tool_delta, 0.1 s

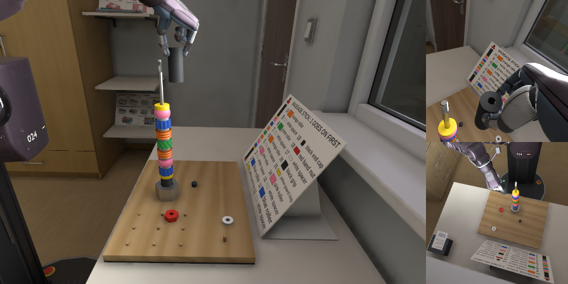R -75 46 553, -17 92 35, 90 0 44, 15, tips 13 20 104, 12 57 105, 5 38 53, -9 36 47, -18 35 43. Base. Camera 472, 1 41 91, 100 -2 0

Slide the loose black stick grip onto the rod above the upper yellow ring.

R538490479502500494485t501516496i502485496r500500500l501500501
